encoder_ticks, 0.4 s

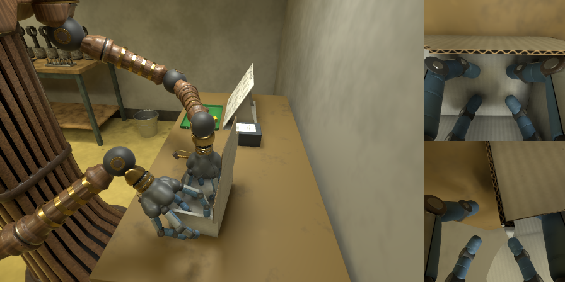R joints 70 27 -98 124 -1 -83 10, 681 -171 71, 71 -3 -71, 63 49 60, 77, tips 0 -47 179, 42 -4 177, -2 49 179, -46 0 179. L joints 27 61 -89 91 60 -91 16, 674 31 18, 2 0 -100, -68 73 -2, 63, tips 0 39 175, 41 -3 175, 1 -44 176, -42 -2 176. Torso joints 344. Base. Camera 831 -591 659, -18 82 -55, 98 21 -1
2840,2359,934,3457,2042,1105,2157,77,0,-47,179,42,-4,177,-2,49,179,-46,0,179,2358,2747,1037,3088,2733,1013,2233,63,0,39,175,41,-3,175,1,-44,176,-42,-2,176,344,0,0,2048

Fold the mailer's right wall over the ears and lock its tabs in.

2852,2359,925,3435,2037,1127,2153,67,0,-46,179,17,0,167,1,45,179,-47,-1,179,2367,2737,1023,3083,2718,1031,2222,77,0,48,179,48,0,178,0,-48,178,-47,0,178,342,0,0,2048
